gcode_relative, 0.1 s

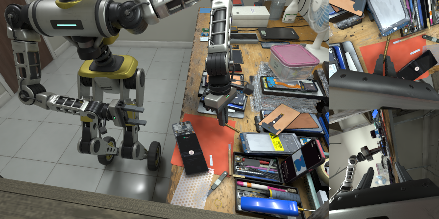R 224 256 781, 7 100 0, -1 0 -100, 60. L 249 557 819, 13 20 -97, 83 -55 0, 7. Camera 751 473 1328, -72 -17 -68, -17 98 -6

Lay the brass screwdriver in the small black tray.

T2 G91 G1 X7.2 Y3.6 Z0.3 A0.0 B0.0 C1.5 S5.3
